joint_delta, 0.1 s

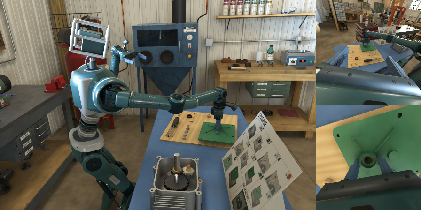R joints 78 30 -69 37 -108 90 52, 625 -355 41, 0 0 -100, -73 -69 -1, 52. L joints 47 40 6 132 -81 82 -3, 366 146 391, 41 -88 -24, -91 -39 -12, 110. Torso joints 391. Base. Camera -262 -1282 682, 44 82 -37, 88 -48 -4

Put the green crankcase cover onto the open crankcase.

R500500500500500500500490 B500500500
